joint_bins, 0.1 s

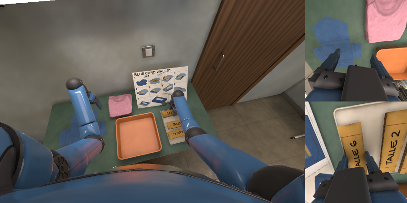R joints -10 27 52 0 -79 80, 574 -128 22, 0 0 -100, -94 -35 0, 53. L joints 28 19 96 0 -115 -28, 481 428 193, 0 0 -100, 0 -100 0, 94. Torso joints 805. Base. Camera 99 5 897, 54 4 -84, 7 -100 0

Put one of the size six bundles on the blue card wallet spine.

128 125 140 128 119 128 132 128 128 128 128 128 128 255 128 128 128 128
